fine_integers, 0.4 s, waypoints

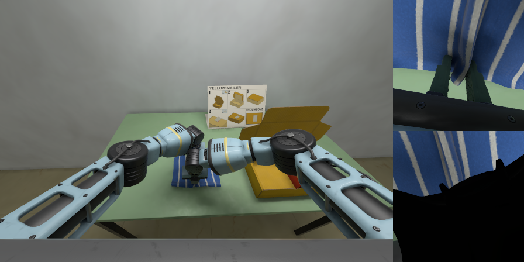R 438 8 815, 15 1 -99, 2 -100 0, 21. L 578 11 815, 14 0 -99, -2 100 0, 21. Base. Head 0 42. Camera 111 0 1438, 74 0 -67, 0 -100 0
43773,812,81529,-31290,-341,-2293,2130,57802,1070,81531,-298,29971,38,2087,0,0,0,-2,7324

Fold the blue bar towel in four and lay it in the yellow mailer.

43737,744,82498,-31293,-423,-2350,637,57812,1141,82466,-459,29977,45,669,-10,22,-2,4,7328
